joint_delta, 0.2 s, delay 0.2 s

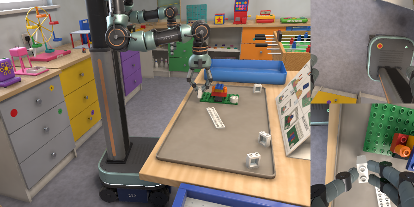R joints -4 19 103 19 -98 3, 394 -327 838, 0 0 -100, 100 2 0, 10, tips 0 -13 145, 12 14 146, -12 15 146. L joints -33 19 131 16 -96 102, 242 280 863, 0 0 -100, 0 -100 0, 126, tips 0 75 145, 12 -74 147, -12 -74 147. Torso joints 811. Base. Camera 360 -1315 1222, -14 90 -42, 99 13 -6

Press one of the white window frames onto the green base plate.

R549316467314476587490t500520491i500484493m500485494 L500499500499500499500 B500500500
